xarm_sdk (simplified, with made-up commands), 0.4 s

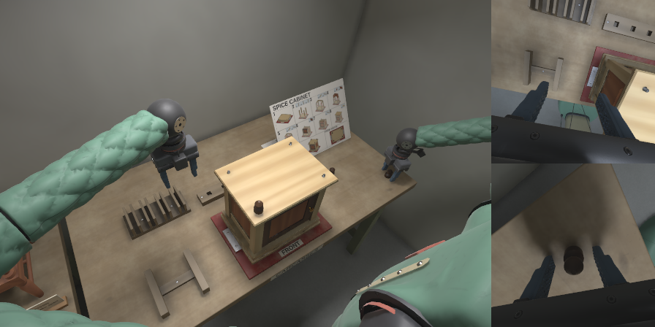R 501 -629 18, 0 0 -100, -94 34 0, 56. L 658 239 372, -1 0 -100, 1 -100 0, 70. Base. Camera 128 362 998, 57 -36 -74, -53 -85 1
right.set_servo_cartesian([501.0, -629.5, 18.5, -180.0, 0.1, -109.6])
right.set_gripper_position(433)
left.set_servo_cartesian([658.3, 239.0, 371.6, -180.0, 0.4, 0.4])
left.set_gripper_position(539)
base.move(0.0, 0.0, 0.0)

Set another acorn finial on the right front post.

right.set_servo_cartesian([500.3, -629.6, 15.4, -179.9, 0.1, -109.6])
right.set_gripper_position(124)
left.set_servo_cartesian([658.0, 239.3, 371.7, -180.0, 0.3, 0.4])
